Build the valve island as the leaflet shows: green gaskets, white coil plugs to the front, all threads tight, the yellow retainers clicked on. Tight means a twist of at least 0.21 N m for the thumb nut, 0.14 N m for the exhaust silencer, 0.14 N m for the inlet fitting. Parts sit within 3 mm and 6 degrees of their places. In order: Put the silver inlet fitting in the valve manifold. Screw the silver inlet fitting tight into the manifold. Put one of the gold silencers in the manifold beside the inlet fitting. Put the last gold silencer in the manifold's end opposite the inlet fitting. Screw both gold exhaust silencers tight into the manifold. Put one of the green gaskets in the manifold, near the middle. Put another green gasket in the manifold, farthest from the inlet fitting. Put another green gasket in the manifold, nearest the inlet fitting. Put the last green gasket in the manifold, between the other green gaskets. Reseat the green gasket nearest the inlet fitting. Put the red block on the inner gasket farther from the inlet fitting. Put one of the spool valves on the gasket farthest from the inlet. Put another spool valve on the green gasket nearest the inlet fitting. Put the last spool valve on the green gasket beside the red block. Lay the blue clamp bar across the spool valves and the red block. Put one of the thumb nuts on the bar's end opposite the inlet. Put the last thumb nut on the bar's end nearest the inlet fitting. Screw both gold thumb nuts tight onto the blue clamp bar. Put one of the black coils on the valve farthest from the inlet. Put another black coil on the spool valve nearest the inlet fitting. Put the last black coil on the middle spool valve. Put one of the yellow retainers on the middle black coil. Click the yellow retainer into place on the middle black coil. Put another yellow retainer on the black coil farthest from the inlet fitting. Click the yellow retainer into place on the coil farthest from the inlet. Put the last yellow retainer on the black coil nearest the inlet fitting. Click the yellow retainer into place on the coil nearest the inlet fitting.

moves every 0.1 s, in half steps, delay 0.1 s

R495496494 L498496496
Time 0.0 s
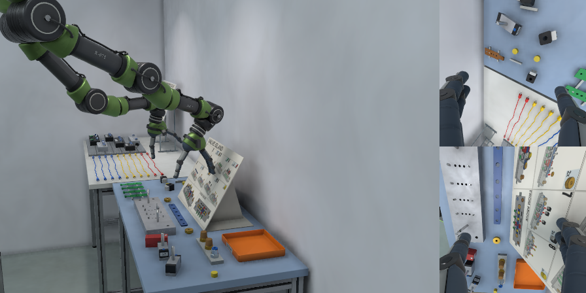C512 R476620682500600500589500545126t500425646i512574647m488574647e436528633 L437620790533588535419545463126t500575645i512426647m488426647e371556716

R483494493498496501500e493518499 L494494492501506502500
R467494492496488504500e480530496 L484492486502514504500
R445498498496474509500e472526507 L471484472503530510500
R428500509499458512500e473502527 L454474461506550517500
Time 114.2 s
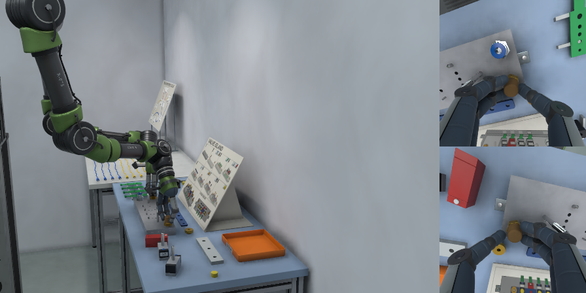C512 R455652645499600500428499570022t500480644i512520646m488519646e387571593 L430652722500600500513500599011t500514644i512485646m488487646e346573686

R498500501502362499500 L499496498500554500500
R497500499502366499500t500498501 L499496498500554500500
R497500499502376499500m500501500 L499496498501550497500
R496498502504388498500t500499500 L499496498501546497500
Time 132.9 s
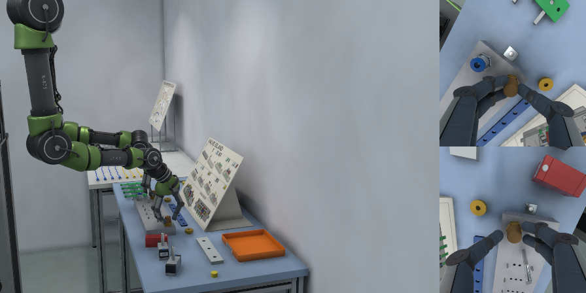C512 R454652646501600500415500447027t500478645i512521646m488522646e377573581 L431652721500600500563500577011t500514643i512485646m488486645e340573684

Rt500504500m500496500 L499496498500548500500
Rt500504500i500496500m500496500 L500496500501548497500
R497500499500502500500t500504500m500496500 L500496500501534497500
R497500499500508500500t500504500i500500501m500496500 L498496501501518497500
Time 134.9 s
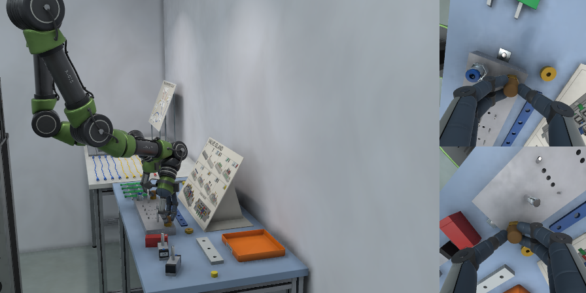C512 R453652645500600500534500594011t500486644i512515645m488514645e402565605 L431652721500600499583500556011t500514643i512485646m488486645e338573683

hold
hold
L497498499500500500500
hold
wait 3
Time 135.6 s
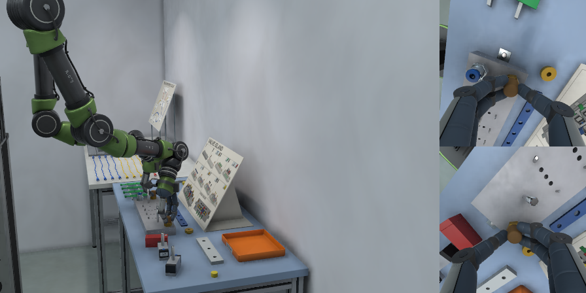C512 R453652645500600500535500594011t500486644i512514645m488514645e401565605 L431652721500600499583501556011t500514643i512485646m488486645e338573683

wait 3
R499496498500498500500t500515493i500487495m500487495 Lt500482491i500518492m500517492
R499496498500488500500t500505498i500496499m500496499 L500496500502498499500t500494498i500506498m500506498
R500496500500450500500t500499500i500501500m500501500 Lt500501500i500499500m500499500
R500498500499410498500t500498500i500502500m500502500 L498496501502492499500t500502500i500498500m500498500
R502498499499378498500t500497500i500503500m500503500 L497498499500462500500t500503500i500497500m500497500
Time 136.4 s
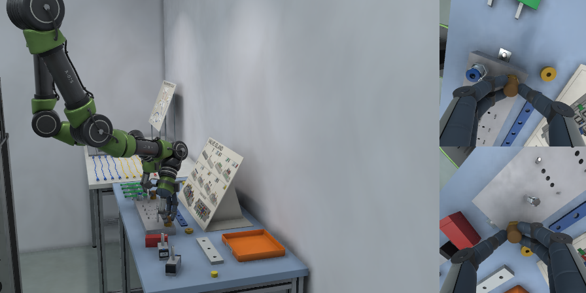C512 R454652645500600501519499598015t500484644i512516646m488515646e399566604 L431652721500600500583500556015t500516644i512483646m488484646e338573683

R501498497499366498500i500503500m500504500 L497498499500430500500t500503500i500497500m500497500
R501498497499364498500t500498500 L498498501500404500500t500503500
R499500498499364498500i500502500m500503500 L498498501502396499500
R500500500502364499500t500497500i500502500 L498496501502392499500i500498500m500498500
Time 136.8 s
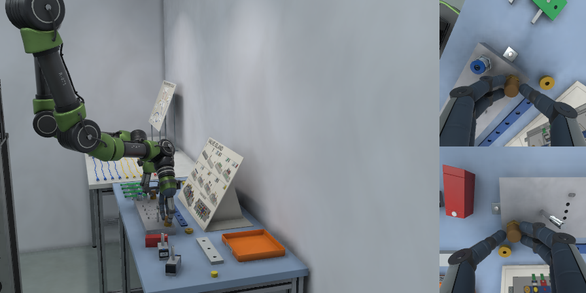C512 R454652645499600500444500583021t500481644i512519646m488519646e389570596 L430652722500600499553501585021t500519644i512480646m488481646e342573685

R500500500502364499500t500497501i500502501m500502501 L497498499500398500500t500502501m500498500
R498500501502364499500t500497501i500502501m500502501 L500498500500428500500t500503501i500498500m500497500
R498500501501366497500 L500498500501464502500
R498500501504376498500i500501500 Lt500502501
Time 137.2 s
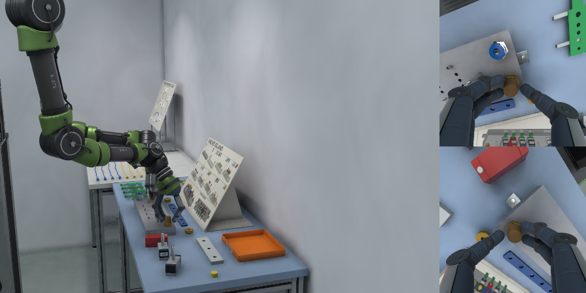C512 R454652645498600499401499515026t500478645i512521647m488521647e381572586 L430652722501600500502500600025t500521645i512479646m488479646e348573686

R498498501504386498500t500499500
R498498501504408498500
R500498500504442498500 Lt500501500
hold
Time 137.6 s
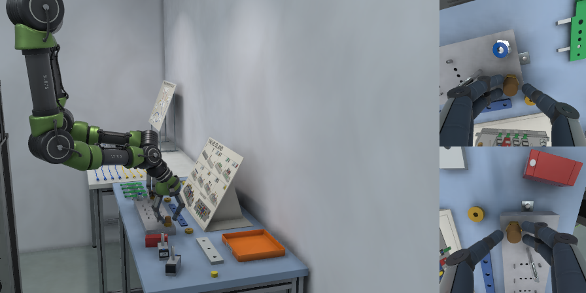C512 R454652646499600499412499452028t500477645i512522647m488522647e377573581 L430652722500600500500500600028t500523645i512478646m488478646e349573686

hold
hold
hold
Lt500494500i500506500m500506500
L496498497t500488500i500511500m500511500
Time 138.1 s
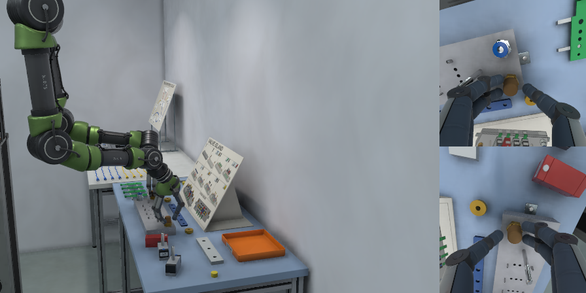C512 R454652646500600500415500447028t500477645i512522647m488522647e377573581 L430652722500600500500500600028t500523645i512478646m488478646e349573686

L496498497499502498500i500511500m500511500
Lt500494498i500505499m500504499
L498500501500504500500t500486492i500511494m500510495
L498500501500506500500t500476485i500518490m500518490
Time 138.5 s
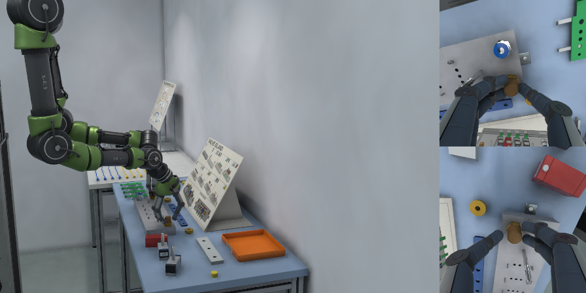C512 R454652646499600500415500447028t500477645i512522647m488522647e377573581 L430652722501600500501500600014t500516646i512485647m488485647e348573686

L500498500500518500500t500475486i500519491m500519491
L499496498500532500500t500476486i500520491m500519491
L499496498502544499500t500475486i500522490m500521491
L499496498502552499500
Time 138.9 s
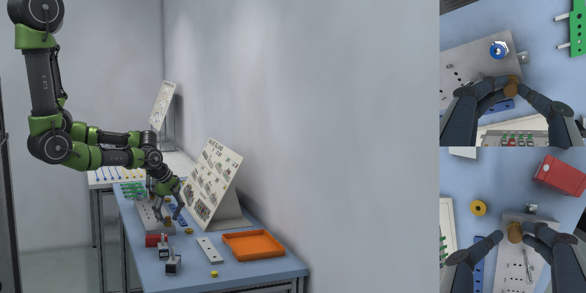C512 R454652646499600500415500447028t500477645i512522647m488522647e377573581 L430652722500600499514501599011t500514643i512485646m488486645e346573686

L499496498502554499500
L499496498500554500500
L499496498500554500500
L499496498501552497500
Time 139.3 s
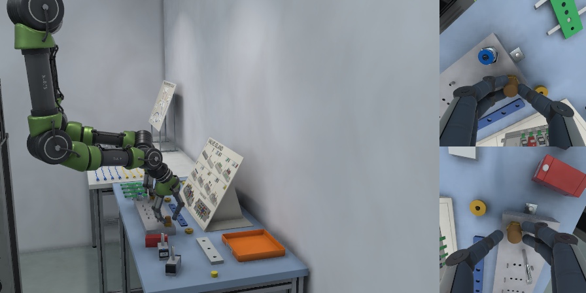C512 R454652646499600500415500447028t500477645i512522647m488522647e377573581 L430652722500600500544501590011t500514644i512486645m488486645e342573685

L499496498501536497500
hold
hold
L500496500502502499500
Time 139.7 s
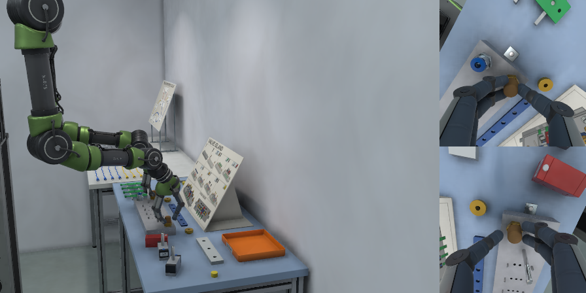C512 R454652646499600500415500447028t500477645i512522647m488522647e377573581 L431652722500600500561500579011t500514644i512485645m488486645e340573684

hold
hold
L499496498500518500500
L499496498500538500500
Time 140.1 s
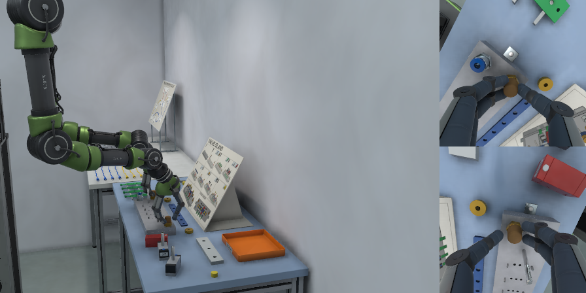C512 R454652646499600500415500447028t500477645i512522647m488522647e377573581 L431652722500600500562500578011t500514643i512485645m488486645e340573684

L499496498500552500500
L499496498501552497500
L499496498501536497500
hold
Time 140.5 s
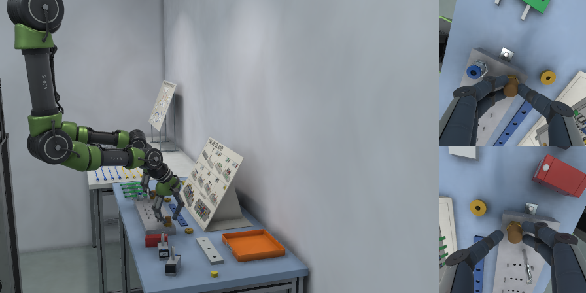C512 R454652646499600500415500447028t500477645i512522647m488522647e377573581 L431652721500600500581500558011t500514643i512485645m488486645e338573683

L500496500502506499500
hold
hold
Lt500481491i500517493m500517493
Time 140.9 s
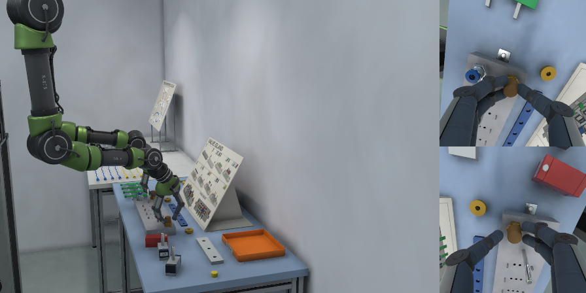C512 R454652646499600500415500447028t500477645i512522647m488522647e377573581 L431652721500600500584500554011t500514643i512485646m488486645e338573683

L500496500500498500500t500493497i500506498m500506498
Lt500501500i500499500m500499500
L498496501500492500500t500502500i500498500m500498500
L497498499500464500500t500503500i500497500m500497500
L496498500500430500500t500504500i500497500m500498500
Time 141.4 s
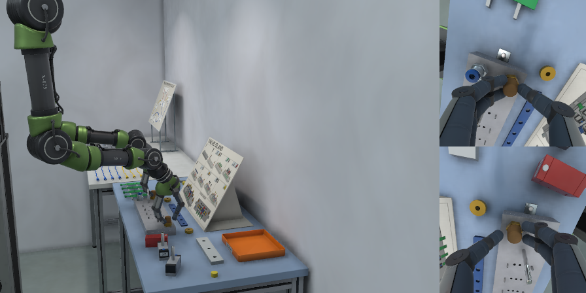C512 R454652646499600500415500447028t500477645i512522647m488522647e377573581 L431652722500600500583500556016t500516644i512482646m488483646e338573683

L497500499500402500500t500503500
L498498501500386500500
L498498501502380499500t500502501i500498500m500498500
L496498500501376502500t500503501m500497500
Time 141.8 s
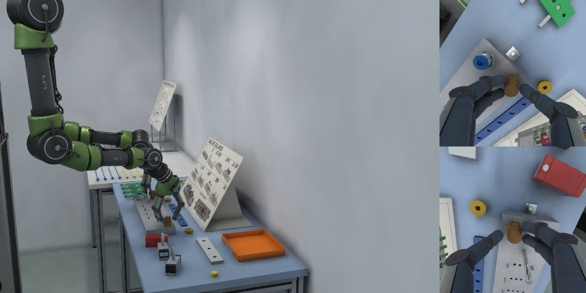C512 R454652646500600500415500447028t500477645i512522647m488522647e377573581 L430652722500600499539501592021t500519644i512480646m488481646e344573685

L496498500501376502500t500503501
L497498499501374502500t500503501
L496498497501374502500i500499500
L496498497498376501500
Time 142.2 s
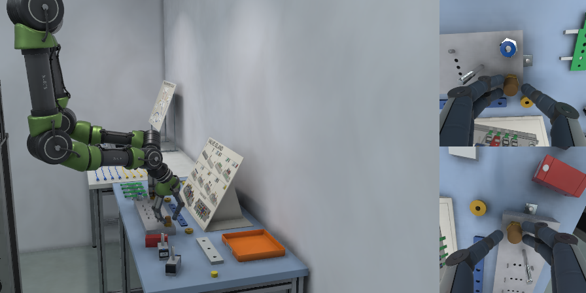C512 R454652646499600500415500447028t500477645i512522647m488522647e377573581 L430652722501600500465500594027t500522645i512479646m488479646e356572688

L496498496498376501500
L496500496496376502500
L496498496497402504500
L496498497497442504500
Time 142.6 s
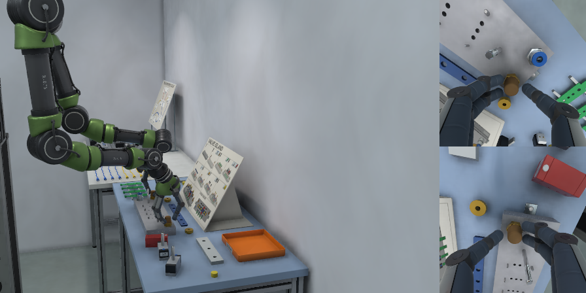C512 R454652646499600500415500447028t500477645i512522647m488522647e377573581 L430652721501600501411501545028t500523645i512478646m488478646e366570692

hold
hold
hold
Lt500495500i500504500m500504500
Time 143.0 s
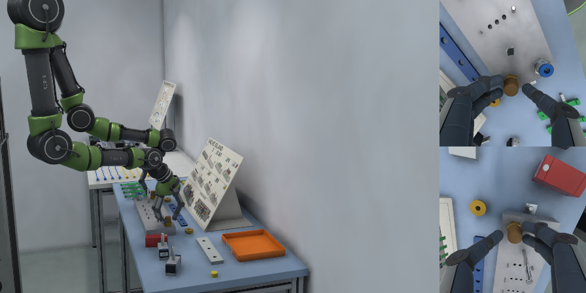C512 R454652646499600500415500447028t500477645i512522647m488522647e377573581 L429652721500600500405500530028t500523645i512478646m488478646e368569692

L499500498499502498500
Lt500495500i500504500
Lt500495500i500504500m500504500
L499498498500502500500i500504500m500504500
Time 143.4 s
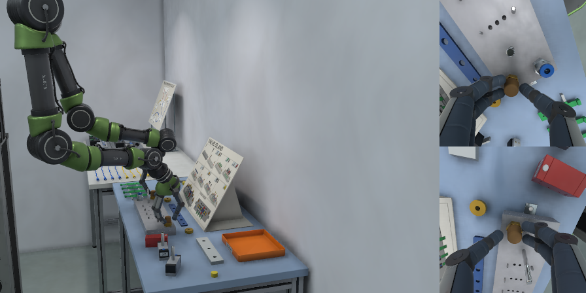C512 R454652646499600500415500447028t500477645i512522647m488522647e377573581 L430652721500600500405500531019t500518645i512482646m488482646e367569692

L497498499500510500500t500499500i500504500
L500498500502542499500t500495498i500503499m500502499
L500498500502580499500t500486494i500508497m500508497
L500498500502610499500t500480490i500514494m500513494
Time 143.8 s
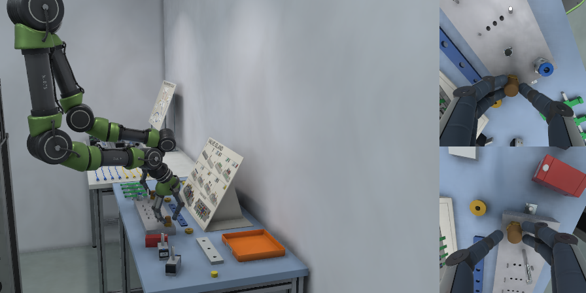C512 R454652646499600500415500447028t500477645i512522647m488522647e377573581 L430652721500600500410501544015t500516646i512484646m488484646e365570691

L500498500502624499500t500486494i500509496m500508497
L500498500502628499500
L502498499502628499500t500485494i500511496m500510497
L502498499502628499500t500482492i500514495m500512496
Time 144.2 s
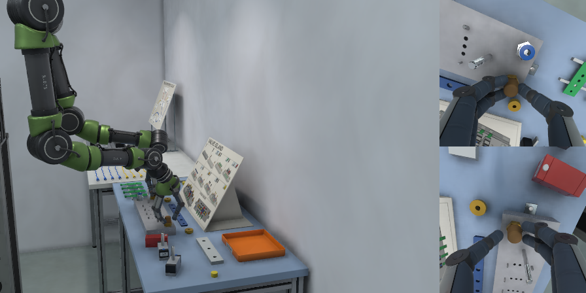C512 R454652646499600500415500447028t500477645i512522647m488522647e377573581 L430652722500600499462501592013t500514644i512484646m488485646e354572687

L502498499502628499500m500513495
L501498497501628497500
L501498497501628497500
L501498497501618497500
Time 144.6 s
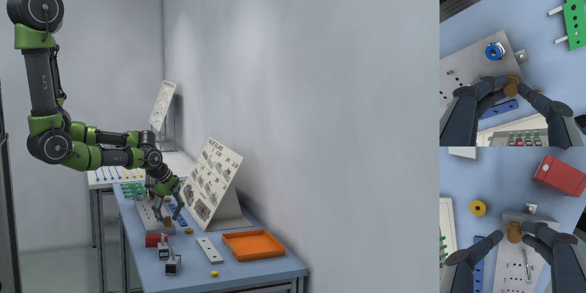C512 R454652646499600500415500447028t500477645i512522647m488522647e377573581 L430652722499600499537501593012t500514644i512485646m488486646e342573685

L501498497501610497500
L501498497501586497500t500483493i500513495m500511496
L499496498500552496500
L499496498500522496500
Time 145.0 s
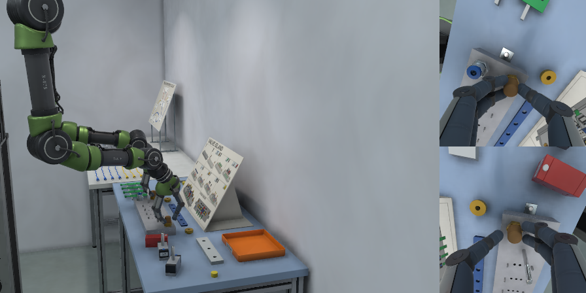C512 R454652646499600500415500447028t500477645i512522647m488522647e377573581 L431652721499600500584501554012t500514644i512485646m488485646e338573683

L500498500501506497500
Lt500485493i500512495m500511496
hold
Lt500492497i500507498m500506498
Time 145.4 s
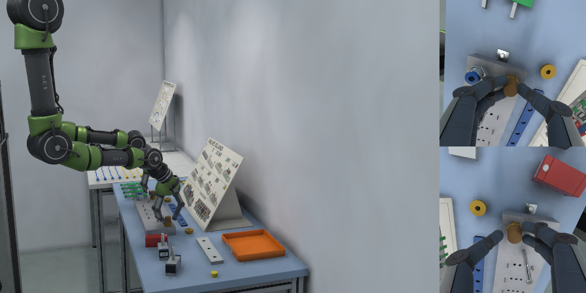C512 R454652646499600500415500447028t500477645i512522647m488522647e377573581 L431652721500600500587500550012t500514645i512484646m488485646e338573683

L500496500500496500500t500499500i500501500m500501500
L497498499500482500500t500501500i500499500m500499500
L497498499498452501500t500503500i500498500m500498500
L497500499498422501500t500504500i500497500m500497500
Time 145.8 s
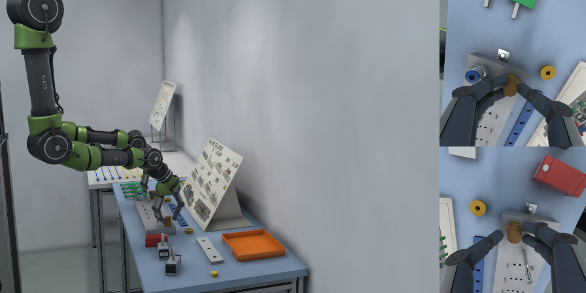C512 R454652646499600500415500447028t500477645i512522647m488522647e377573581 L431652721500600500581500559016t500516645i512483646m488483646e338573683

L497498499500400500500t500506500i500495500m500495500
L496498502502390499500t500507500m500496500
L498496501502388499500t500504500
L498498501502394499500i500499500m500498500
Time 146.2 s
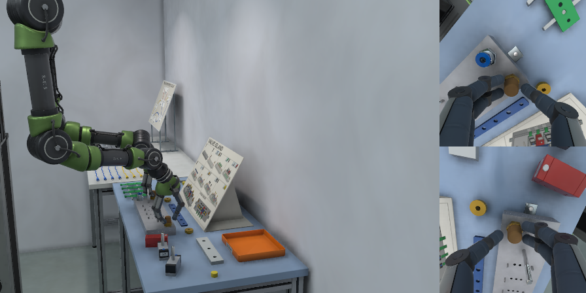C512 R454652646500600500415500447028t500477645i512522647m488522647e377573581 L430652722501600499532501595027t500523645i512478646m488479646e343573685

L500498500500428500500
L498498501501464502500
hold
L499498498
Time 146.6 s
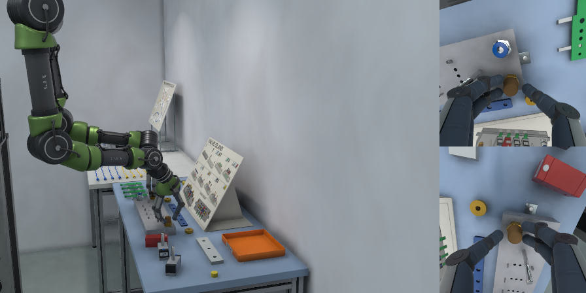C512 R454652646499600500415500447028t500477645i512522647m488522647e377573581 L430652722501600500500500600028t500523645i512478646m488478646e348573686

L498498496500500500500
hold
hold
L497500499t500496500i500504500m500504500
L497500499500502500500t500489500i500512500m500511500
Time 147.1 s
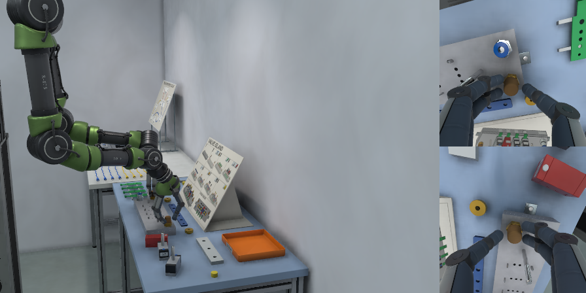C512 R454652646499600500415500447028t500477645i512522647m488522647e377573581 L430652722500600500500500600027t500522645i512479646m488478646e349573686

Lt500489500i500511500m500511500
L497500499500502500500t500493498i500505499m500505499
L500500500500502500500t500486492i500512494m500511495
L500500500500506500500t500476485i500520489m500519490
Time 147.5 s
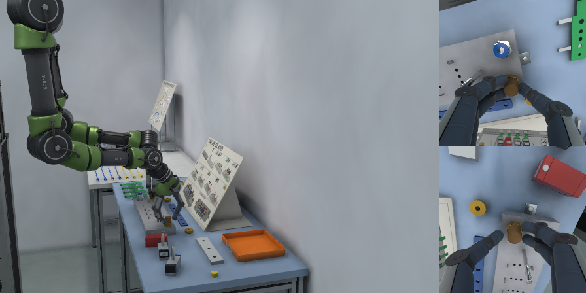C512 R454652646499600500415500447028t500477645i512522647m488522647e377573581 L430652722500600500501500600013t500515645i512485647m488485646e348573686

L500498500500518500500t500478488i500518491m500517492
L500496500500532500500t500482492i500516494m500514495
L499496498500546500500m500514495
L499496498502552499500t500482492
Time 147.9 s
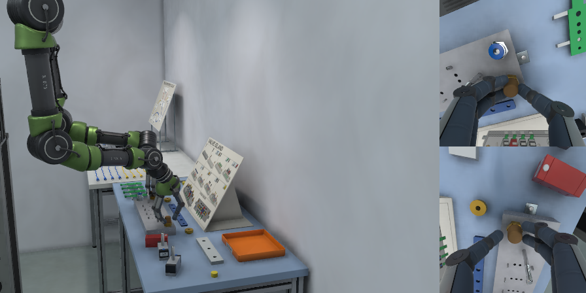C512 R454652646499600500415500447028t500477645i512522647m488522647e377573581 L430652722500600499517501598012t500514644i512485646m488486646e346573686

L499496498501554497500m500515494
L500496500502554499500t500480491i500517493
L500496500500554500500t500477488i500520491m500518492
L500496500502552499500t500482491i500516493m500514494
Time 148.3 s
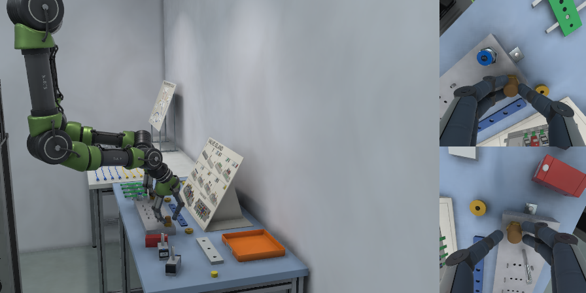C512 R454652646499600500415500447028t500477645i512522647m488522647e377573581 L431652722500600500548500588011t500514644i512485646m488486646e342573685

L500496500501536497500t500482492
Lt500479490i500519492m500517493
Lt500476488i500521491m500519492
Lt500477489
